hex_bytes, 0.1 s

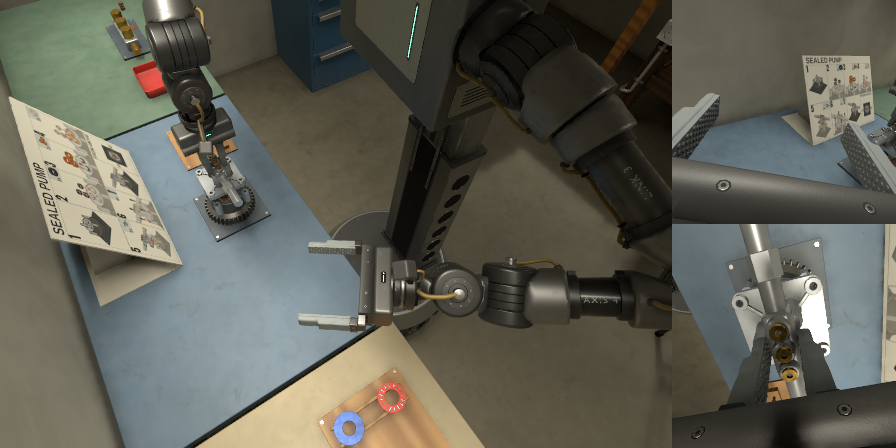R -260 690 596, 0 100 0, -84 0 -54, 26. L -30 564 255, -99 7 8, 8 5 100, 110. Base. Camera 868, 1 84 54, 100 -1 0

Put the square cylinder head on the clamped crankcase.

800800800800800800FF0800800800800800800000800800800
